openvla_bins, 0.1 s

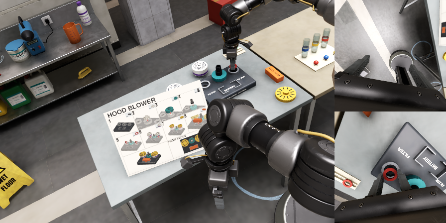R 339 -241 1561, 20 67 72, -22 74 -63, 38. L 156 209 856, 19 67 71, 22 -74 64, 110. Base. Camera 1100, -19 -67 -71

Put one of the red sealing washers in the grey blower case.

128 128 128 128 128 128 74 128 128 128 128 128 128 255 128 128 128
